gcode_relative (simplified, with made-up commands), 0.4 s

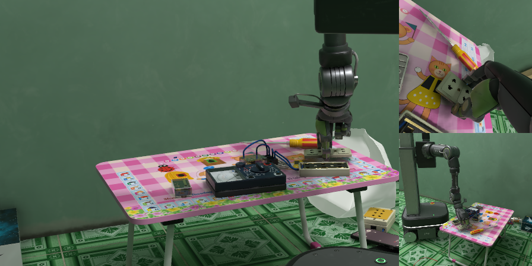R 282 -511 320, 0 0 -100, 35 -94 0, 46, tips 17 18 113, 25 80 114, 7 80 114, -12 48 55, -26 45 51. Camera -175 918 766, 47 -85 -26, -88 -47 -5

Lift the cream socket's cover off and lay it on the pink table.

G91 G1 X0.2 Y0.0 Z-4.5 A0.0 B0.0 C0.0 S30.4
M100 (thumb) -0.4 1.0 0.0
